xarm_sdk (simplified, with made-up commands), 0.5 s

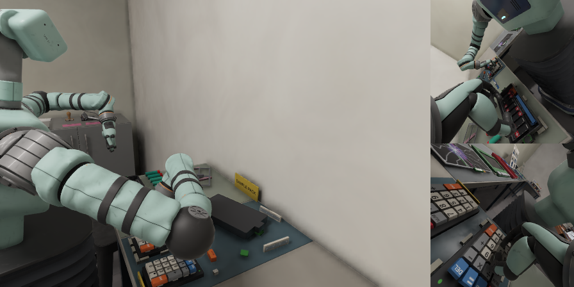R 310 -211 826, 1 -2 -100, -98 20 -1, 7, tips 15 25 91, 15 51 92, 6 38 54. L 361 198 955, 0 0 -100, 14 99 0, 17, tips 14 -19 91, 14 -60 92, 5 -37 62. Base. Camera 22 -784 1297, 64 71 -30, 75 -67 2
right.set_servo_cartesian([309.8, -210.7, 826.3, -179.4, -0.9, -101.7])
right.set_gripper_position(74)
right.move_thumb(15.2, 24.6, 90.6)
right.move_index(15.1, 50.5, 92.0)
right.move_middle(5.5, 37.8, 54.2)
left.set_servo_cartesian([361.4, 198.2, 954.6, 179.9, 0.1, 171.8])
left.set_gripper_position(174)
left.move_thumb(14.1, -19.3, 90.6)
left.move_index(14.0, -60.0, 91.9)
left.move_middle(5.0, -36.8, 62.1)
base.move(0.0, 0.0, 0.0)

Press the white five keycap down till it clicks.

right.set_servo_cartesian([324.2, -214.2, 833.2, -176.6, -4.6, -101.8])
right.set_gripper_position(179)
right.move_thumb(14.2, 18.3, 90.6)
right.move_index(14.1, 59.3, 92.0)
right.move_middle(5.5, 37.6, 59.6)
left.set_gripper_position(179)
left.move_thumb(13.8, -18.5, 91.0)
left.move_index(13.3, -60.5, 92.5)
left.move_middle(4.7, -36.8, 61.9)
